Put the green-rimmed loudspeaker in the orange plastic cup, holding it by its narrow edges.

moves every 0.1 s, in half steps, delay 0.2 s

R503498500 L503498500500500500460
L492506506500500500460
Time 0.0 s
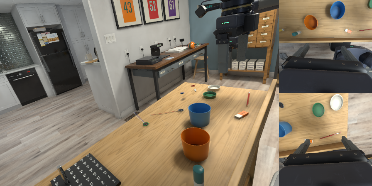C522 R605557429500600500577500564110e683493423 L559534353500600500577500564110e620487306

L473520518501500502460
R502500499 L452534532502500503500
L434546546504500505500
L423554551504500505460
L422556553506500505460
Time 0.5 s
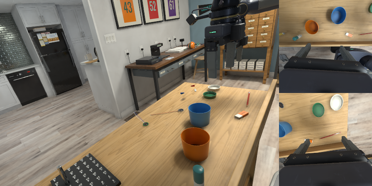C522 R605557429500600500577500564110e683493423 L549541359499600501577500564086e613488312

L422554553506500505500
L421554551505500506500
L421556551505500506500
L422554553505500506500
L423552551505500506500
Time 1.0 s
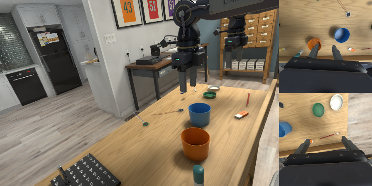C522 R605557429500600500577500564110e683493423 L528556373496600506577500564046e595493325

L422552553505500506500
L421554551505500506500
L423554551504500505500
L423556551506500505500
L423558551508500507500
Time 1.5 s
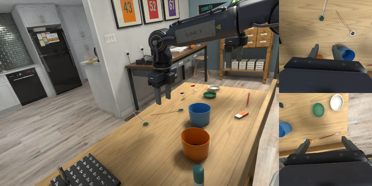C522 R605557429500600500577500564110e683493423 L506571387492599509577500564046e577506340

L428566548
L442574542
L457576533
L474570522
L487556513
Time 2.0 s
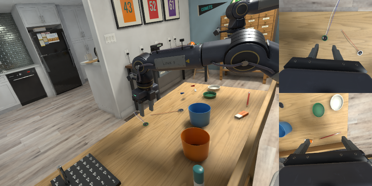C522 R605557429500600500577500564110e683493423 L489590399490599512577500564046e564529354

L493540508500500500500
L498522504
L501508502
hold
hold
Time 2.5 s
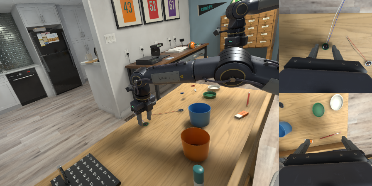C522 R605557429500600500577500564110e683493423 L487600401490599512577500564046e561536356

hold
hold
L504496499
L507494500
hold
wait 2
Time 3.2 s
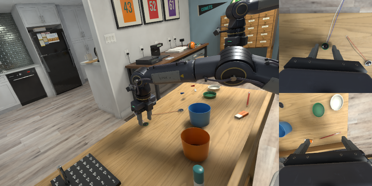C522 R605557429500600500577500564110e683493423 L487600401490599512577500564046e562535356

hold
L502502499
L500506500
L501508502
L501508502
L503508500
L502508499
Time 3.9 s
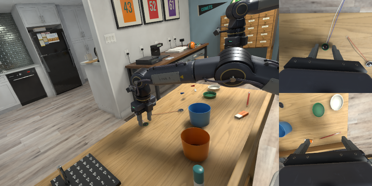C522 R605557429500600500577500564110e683493423 L487601401490599512577500564046e561536356

L502506499
L503504500
L503502500
L503506500
L503498500
